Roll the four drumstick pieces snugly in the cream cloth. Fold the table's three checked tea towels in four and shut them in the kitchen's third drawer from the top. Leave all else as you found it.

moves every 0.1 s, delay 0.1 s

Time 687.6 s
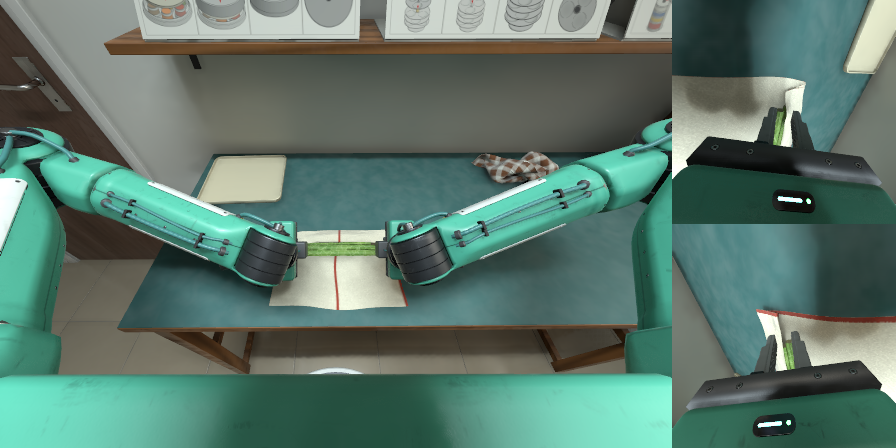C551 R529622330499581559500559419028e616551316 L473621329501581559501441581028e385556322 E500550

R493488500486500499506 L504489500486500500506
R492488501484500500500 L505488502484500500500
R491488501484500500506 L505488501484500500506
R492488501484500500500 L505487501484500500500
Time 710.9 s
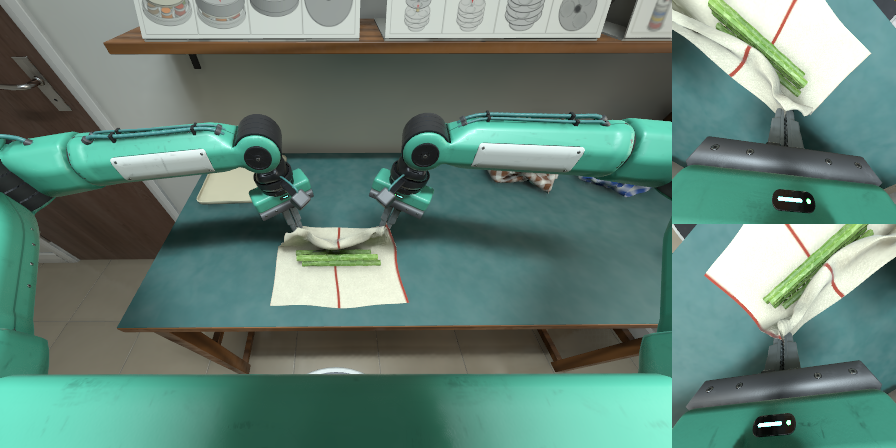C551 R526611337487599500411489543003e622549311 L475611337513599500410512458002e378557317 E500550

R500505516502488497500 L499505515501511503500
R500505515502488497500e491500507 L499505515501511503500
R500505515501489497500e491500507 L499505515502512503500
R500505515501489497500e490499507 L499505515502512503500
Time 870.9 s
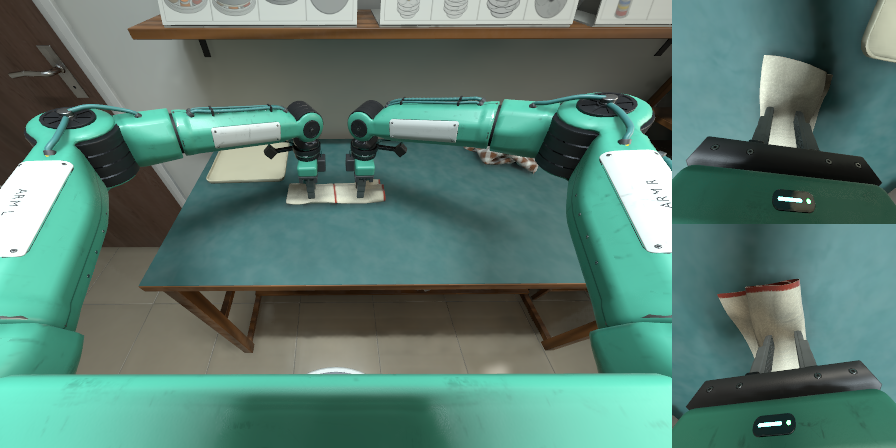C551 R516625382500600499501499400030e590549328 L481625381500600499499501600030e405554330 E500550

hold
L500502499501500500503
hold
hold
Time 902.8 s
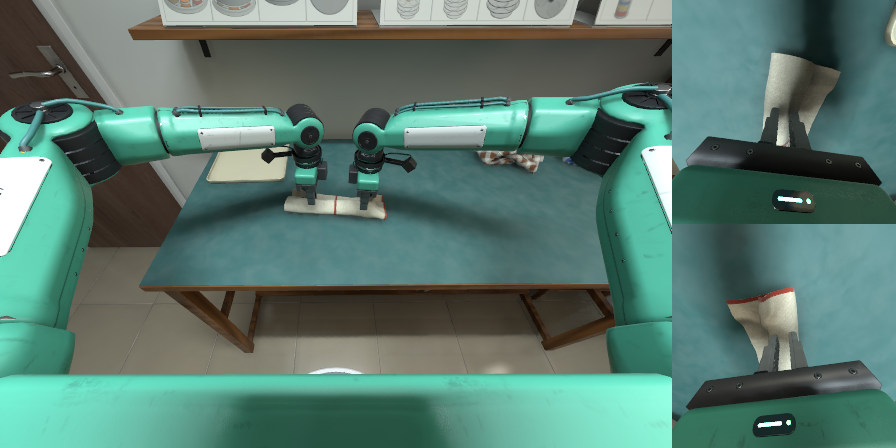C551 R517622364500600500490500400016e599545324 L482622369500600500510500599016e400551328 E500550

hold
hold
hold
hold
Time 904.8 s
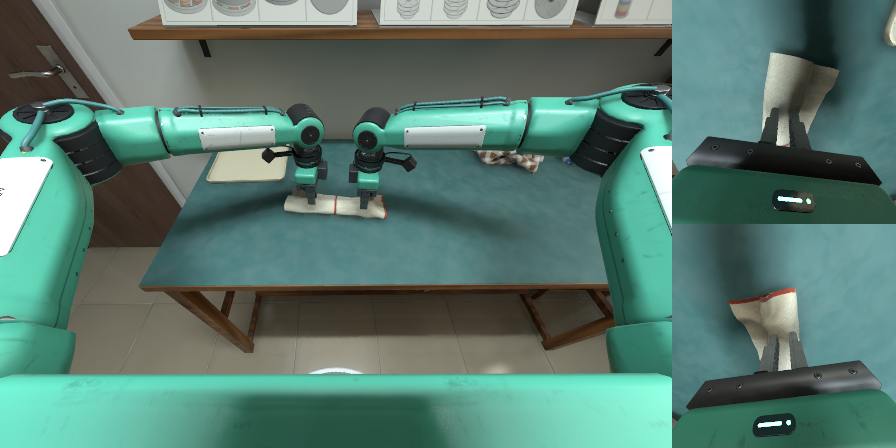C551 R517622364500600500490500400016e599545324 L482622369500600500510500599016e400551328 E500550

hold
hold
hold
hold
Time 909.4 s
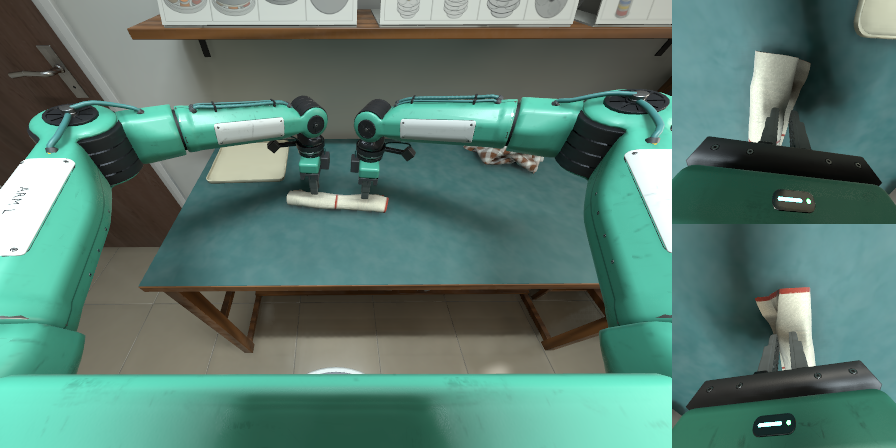C551 R519623374500600499490499401016e596547325 L484623380500600499510501599016e406553330 E500550

hold
hold
hold
hold
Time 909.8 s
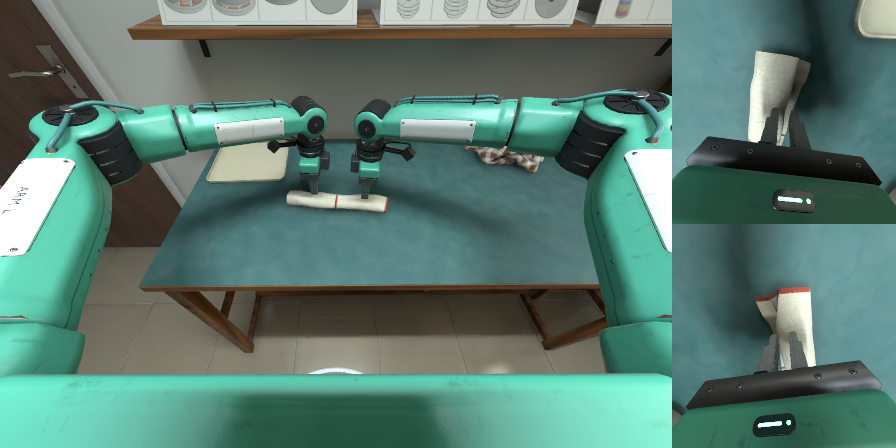C551 R519623374500600500490500401016e596547325 L484623380500600499510501599016e406553330 E500550

hold
R499494502e496497501 L500495500
R499489502e497493500 L500490496e500493499
R497491485e503493498 L498490480e491491496
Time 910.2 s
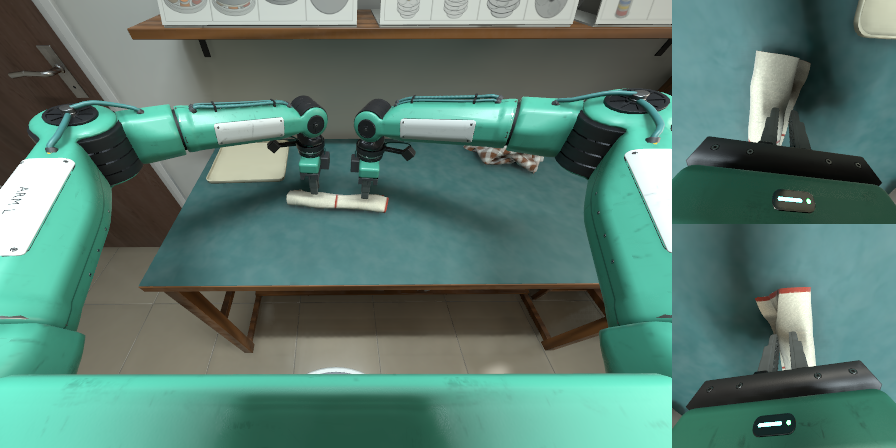C551 R519621375500600500490500401016e596545325 L484621380500600499510501599016e405551330 E500550

R496497466e509496496 L497495465e484494494
R497504472e507499497 L497503472
R499508489e502505500 L499508489
R500508499 L500508500
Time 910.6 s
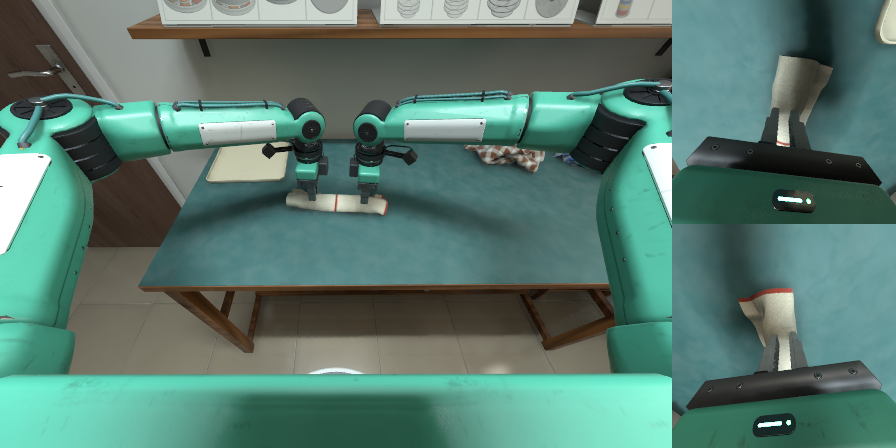C551 R518621366500600500490500401016e599544325 L482621370500600500510500599016e400550328 E500550

hold
hold
L500500498
hold
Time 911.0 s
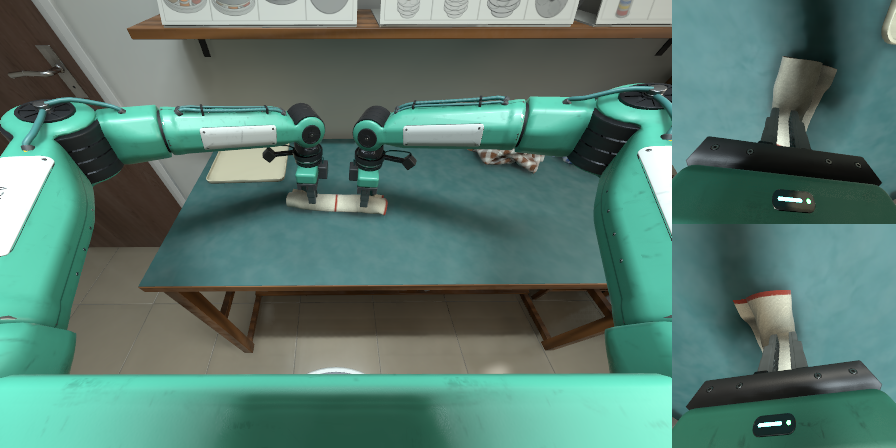C551 R518622366500600500490500401016e598545324 L482622370500600500510500599016e400551328 E500550

hold
R500500499 L500501499
R500501499
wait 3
R501501503 L500501503
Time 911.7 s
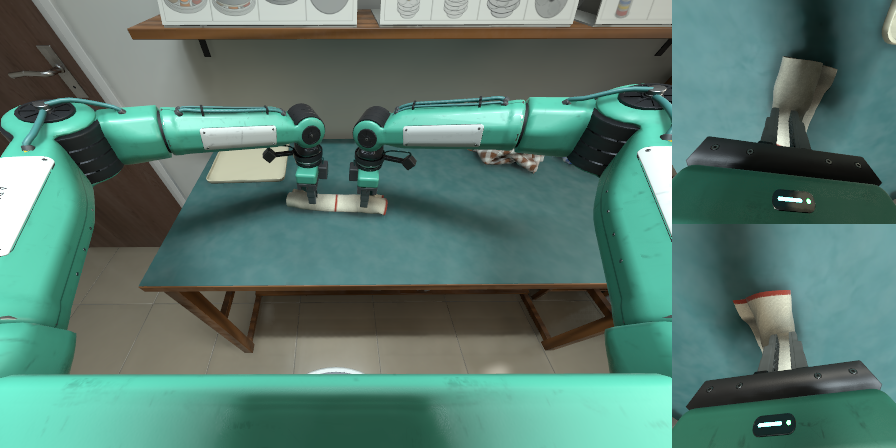C551 R518623366500600500490500401016e598545324 L482622370500600500510500599016e400551328 E500550

R501501507 L501501507
R501501510 L501501509
R501501510 L501502510
R502501510 L501502511
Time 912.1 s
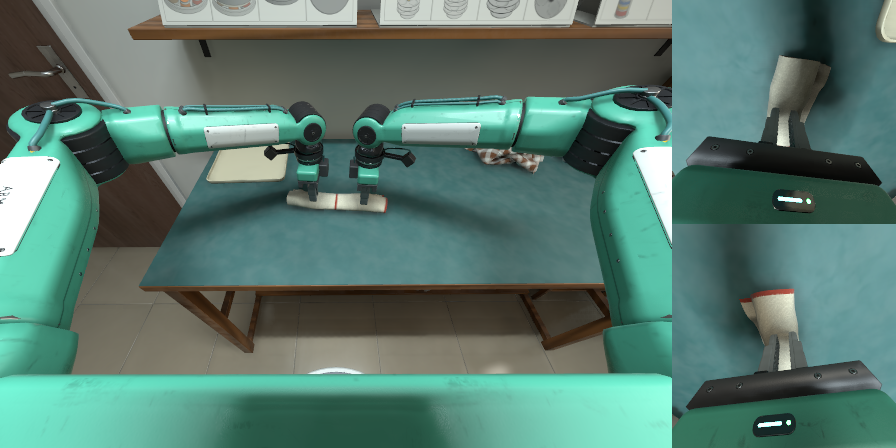C551 R518622370500600500490500400015e597546325 L483622374500600500510500599015e402552329 E500550

R502501510 L500502510
L500502506
R501501502
hold
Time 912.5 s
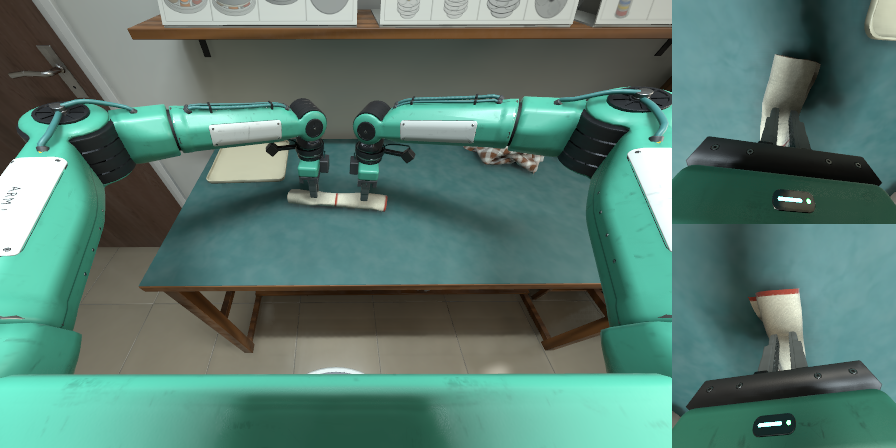C551 R518622372500600500490500400015e597547325 L483622376500600500510500599015e404552330 E500550

hold
hold
R501501506 L500502505
R502501511 L501502511
R502501514 L501502514
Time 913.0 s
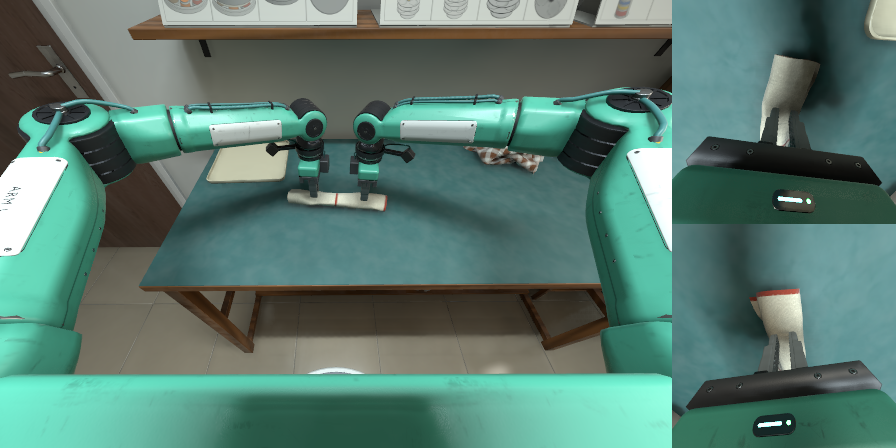C551 R519622374500600500490500401016e596547326 L483623378500600500510500599016e405553330 E500550

R501500513 L501500513
R500498507 L501499507
R500498502 L500499502
hold
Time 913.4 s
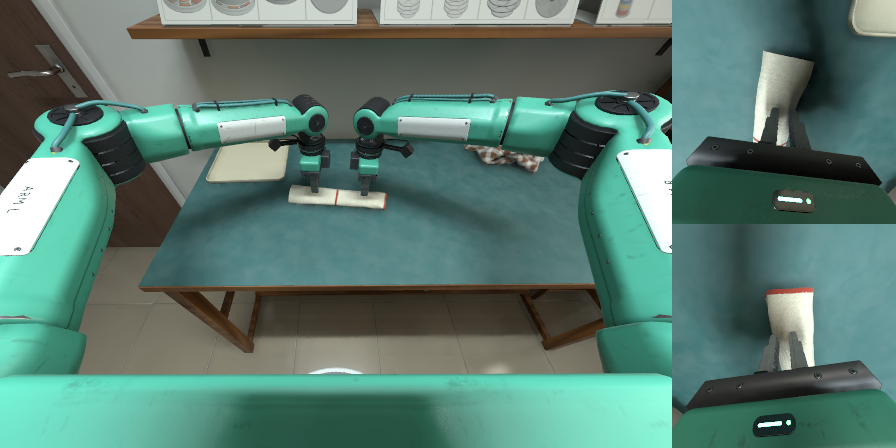C551 R519623378500600499490499401016e594548326 L484623382500600499510501599016e407553330 E500550

hold
hold
R501499504e496499501 L500500504
R501499508 L501501509
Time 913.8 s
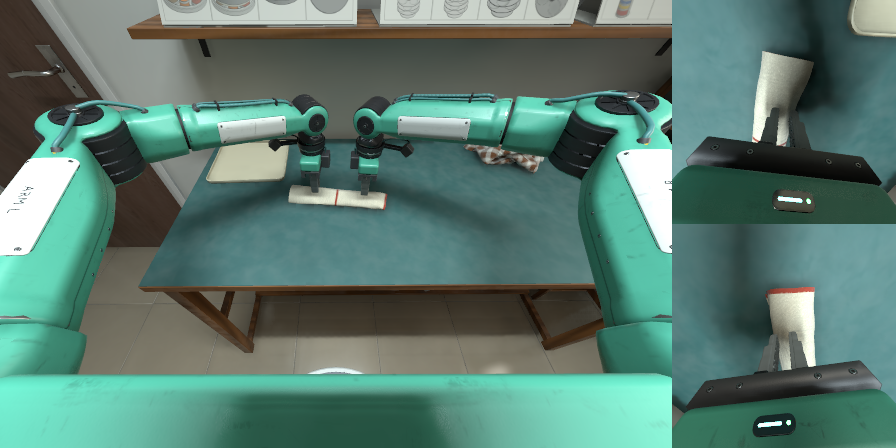C551 R519623379500600500490500401016e594547326 L484623382500600500510500599016e407553330 E500550

R501499511 L501501512
R501500511 L501502511
L501503507e508500502
R500500502 Le506500502
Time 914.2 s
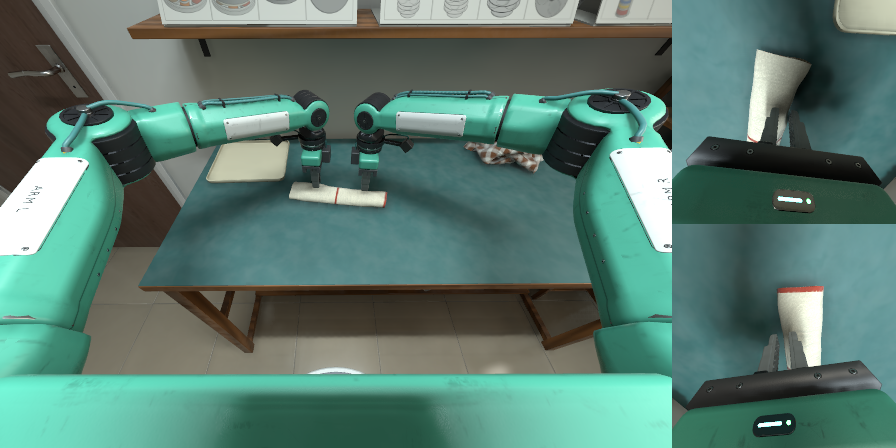C551 R520622383500600500490500401016e592548327 L485622387500600499510501599016e411553331 E500550

hold
hold
R500500499
hold
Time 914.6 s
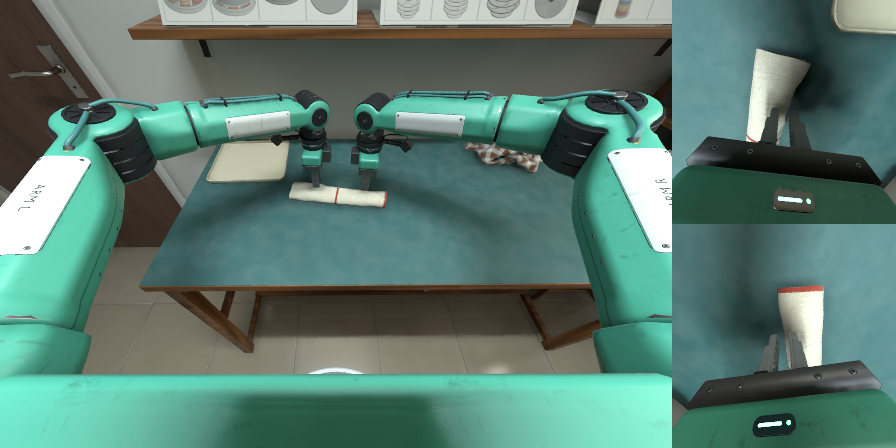C551 R520623383500600500490500401016e592548327 L485622387500600499510501599016e411553332 E500550

hold
hold
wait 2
R500490499 L500493500
R500479498500500500537 L499481499501499500537
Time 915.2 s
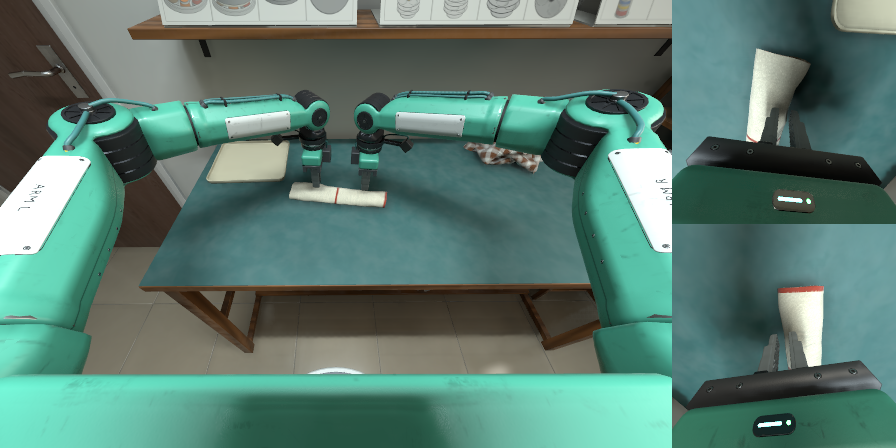C551 R520623383500600500490500401016e592548327 L485622387500600499510501599016e411553332 E500550

R499470491501497500500 L498471492501497500500
R497467483501494500540e506483495 L496466485500495500540
R497466480500493500540e504480495 L496465482500493500540
R497469482500494500527e504483495 L495468484500493500525
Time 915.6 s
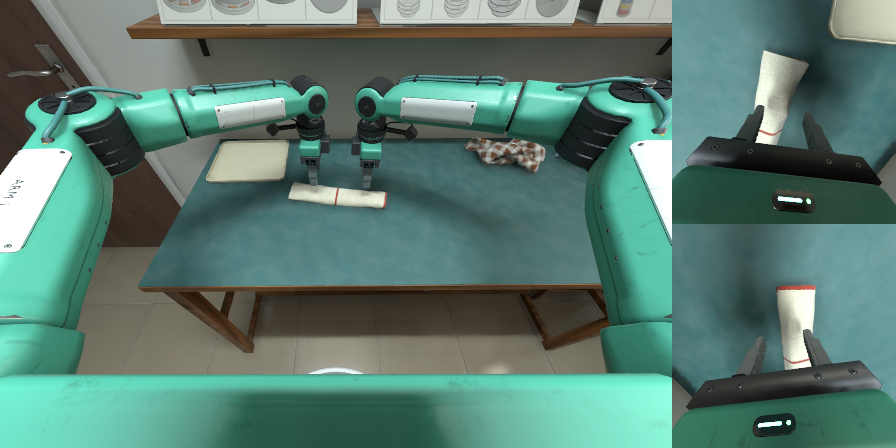C551 R519610379500600500495500400073e595540324 L483610383500600500505500600075e406546329 E500550

R498481488500496500500e502493498 L497481490
R499493495
R500499499 L500499499
hold
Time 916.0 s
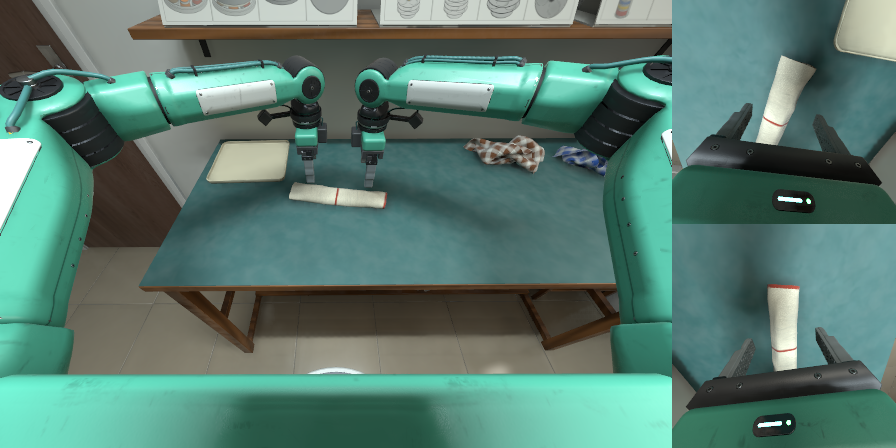C551 R518604375500600500500500400090e596538324 L482604380500600500500500600090e405543329 E500550

hold
hold
hold
L500499499
